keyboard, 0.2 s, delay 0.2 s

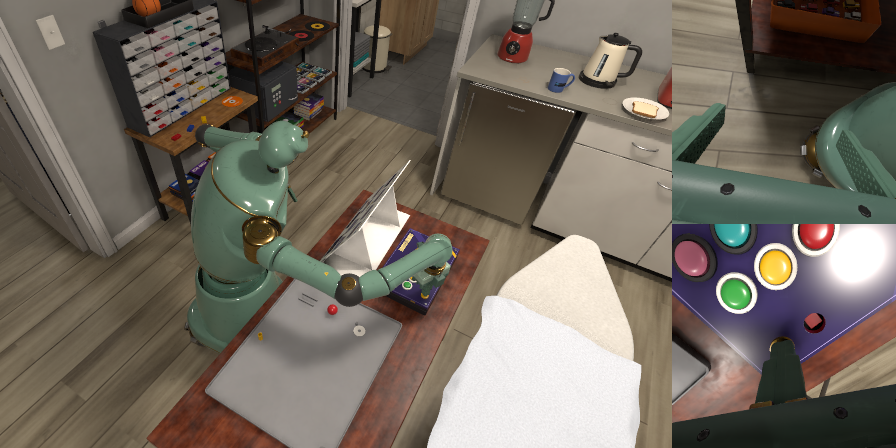R 326 1139 834, 0 100 -1, 85 0 52, 0. L -193 1372 1479, 51 77 -39, -61 0 -80, 110. Base. Camera 1930, 2 71 71, 100 -3 0

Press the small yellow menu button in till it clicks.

R> a14 r10 s20
